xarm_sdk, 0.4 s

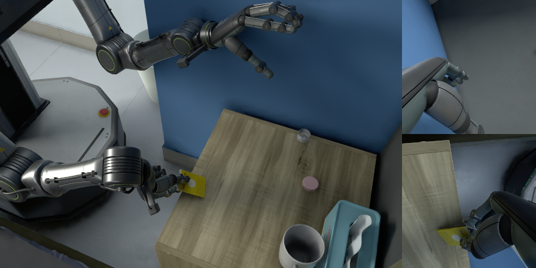R 667 -139 32, 50 72 -48, -51 -21 -84, 0, tips 19 43 147, 28 60 149, 8 60 149, -12 49 70, -26 48 64. L 816 65 350, 97 -16 -20, -20 0 -98, 114, tips 18 13 147, 25 -124 148, 5 -125 149, -15 -125 145, -33 -123 122. Camera 898 -552 842, -24 56 -79, 92 38 0
right.set_servo_cartesian([667.2, -138.7, 32.2, -120.1, 15.0, -43.5])
right.set_gripper_position(0)
right.move_thumb(18.8, 42.8, 147.5)
right.move_index(28.2, 59.8, 148.9)
right.move_middle(8.1, 60.0, 148.8)
right.move_ring(-12.3, 49.1, 70.3)
right.move_little(-25.9, 48.4, 63.7)
left.set_servo_cartesian([816.0, 64.7, 350.4, -101.6, -2.1, -99.2])
left.set_gripper_position(850)
left.move_thumb(17.9, 12.7, 147.0)
left.move_index(25.1, -124.1, 148.4)
left.move_middle(4.7, -124.6, 149.1)
left.move_ring(-14.9, -125.2, 144.7)
left.move_little(-33.4, -123.0, 122.4)

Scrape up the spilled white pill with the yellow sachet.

right.set_servo_cartesian([651.6, -139.5, 35.2, -120.0, 15.5, -47.5])
right.move_thumb(20.3, 48.1, 145.9)
right.move_index(27.4, 56.9, 147.8)
right.move_middle(7.4, 57.0, 147.4)
right.move_ring(-11.7, 48.6, 70.8)
right.move_little(-25.4, 48.5, 63.6)
left.set_servo_cartesian([816.1, 64.9, 350.3, -101.7, -2.1, -99.2])
left.move_thumb(17.9, 12.6, 147.0)
left.move_middle(4.7, -124.5, 149.1)
